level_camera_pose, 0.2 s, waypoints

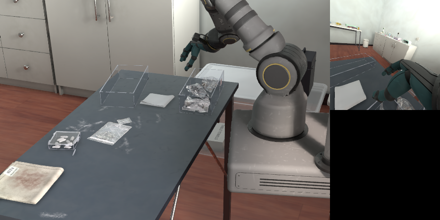R 45 630 1605, -53 85 2, -17 -13 98, 52, tips 13 10 105, 18 66 106, 3 83 105. Base. Camera 754, -1 45 90, 100 3 0
R511658651447585502483487598052t500500500i500500500m500500500 B500500500

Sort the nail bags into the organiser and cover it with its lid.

R498657655463593494445484582045t501505500i500493499m500494500
